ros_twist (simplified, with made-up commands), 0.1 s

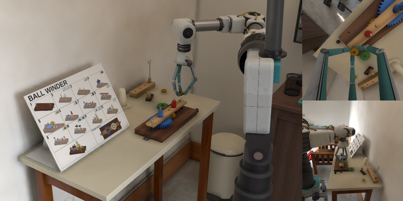R 355 -370 103, 0 0 -100, 100 -1 0, 23, tips 0 -14 198, 19 10 199, -16 9 199. Base. Camera 63 1324 869, 23 -88 -43, -97 -25 1

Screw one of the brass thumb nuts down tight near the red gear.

twist: {linear: {x: 0.000, y: 0.012, z: -0.023}, angular: {x: 0.00, y: 0.00, z: 0.00}}
gripper: {position: 0.008}
thumb: {thumb_x: 0.000, thumb_y: 0.000, thumb_z: 0.000}
index: {index_x: 0.000, index_y: 0.000, index_z: 0.000}
middle: {middle_x: 0.000, middle_y: 0.000, middle_z: 0.000}
cmd_vel: {linear: {x: 0.000, y: 0.000}, angular: {z: 0.00}}
